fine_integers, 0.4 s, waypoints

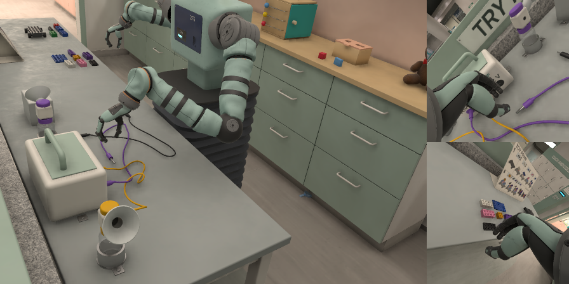R 133 -565 117, 0 0 -100, 68 -74 0, 26, tips 13 20 104, 18 59 105, 4 59 105. L 458 204 97, -1 -5 -100, -100 -1 1, 26, tips 13 -20 104, 18 -58 105, 3 -59 105. Base. Camera 832 1183 708, -53 -68 -51, -82 56 11
13337,-56457,11677,-29243,-11421,24,2650,1268,1977,10446,1801,5894,10497,358,5879,10528,45794,20407,9707,21999,-21870,401,2562,1265,-2028,10436,1751,-5838,10512,348,-5861,10496,0,0,0

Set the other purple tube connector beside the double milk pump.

13332,-56447,11684,-29250,-11423,25,2712,1222,1931,10470,1814,5964,10562,356,5866,10526,49022,20360,6975,22149,-21840,475,2601,1245,-1962,10395,1746,-5809,10521,352,-5867,10476,-9,15,-1
